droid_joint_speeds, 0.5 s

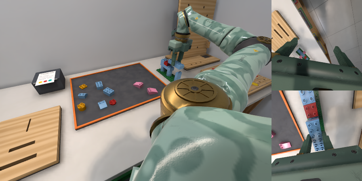R joints 104 131 -73 88 -130 126 -38, 165 -707 107, -1 -1 -100, -74 -68 1, 31. L joints 151 29 -100 98 163 -116 106, 511 110 236, 1 0 -100, 0 100 0, 110. Torso joints 111. Base. Head -73 39. Camera 207 -82 388, 23 -74 -64, -96 -29 0

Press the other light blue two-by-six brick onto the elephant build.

[0.09, 0.00, -0.13, 0.02, 0.00, -0.10, 0.07, 1.00, 0.00, 0.00, 0.00, 0.00, 0.00, 0.00, 0.00, 0.00, 0.000, 0.000, 0.000, 0.000, 0.00, 0.00]
